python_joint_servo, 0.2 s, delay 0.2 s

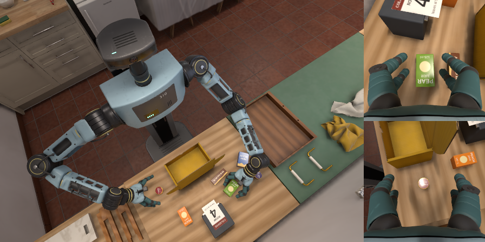R joints -30 80 6 127 95 -52 39, 360 -238 142, 14 54 -83, 97 -26 0, 112, tips 19 -66 131, 19 66 131, -19 66 131, -19 -66 131. L joints 39 25 -38 64 78 -69 21, 571 114 70, 13 -65 -75, -98 -19 0, 65, tips 19 41 131, 19 -41 131, -19 -41 131, -19 41 131. Torso joints 750. Base. Camera 534 -78 1104, -39 16 -91, 55 83 -8
right.servo_j([-0.516, 1.399, 0.108, 2.208, 1.658, -0.909, 0.682])
right.gripper.move(0.112)
right.move_thumb(0.019, -0.066, 0.131)
right.move_index(0.019, 0.066, 0.131)
right.move_middle(-0.019, 0.066, 0.131)
right.move_ring(-0.019, -0.066, 0.131)
left.servo_j([0.683, 0.435, -0.670, 1.111, 1.370, -1.198, 0.372])
left.gripper.move(0.065)
left.move_thumb(0.019, 0.041, 0.131)
left.move_index(0.019, -0.041, 0.131)
left.move_middle(-0.019, -0.041, 0.131)
left.move_ring(-0.019, 0.041, 0.131)
torso.move(0.750)
base.move(0.000, 0.000, 0.000)

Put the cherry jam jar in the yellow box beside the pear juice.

left.servo_j([0.681, 0.372, -0.680, 0.989, 1.358, -1.144, 0.293])
left.gripper.move(0.042)
left.move_thumb(0.019, 0.029, 0.131)
left.move_index(0.019, -0.028, 0.131)
left.move_middle(-0.019, -0.028, 0.131)
left.move_ring(-0.019, 0.028, 0.131)
